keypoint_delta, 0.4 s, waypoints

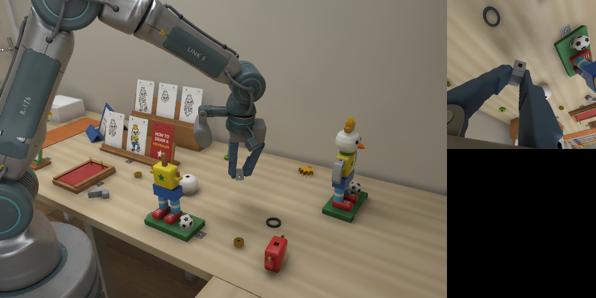R 15 449 808, -10 98 15, -99 -9 -8, 19. Camera 1329, -1 43 90, 100 3 0

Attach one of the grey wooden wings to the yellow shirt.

R476475479486500495507496523
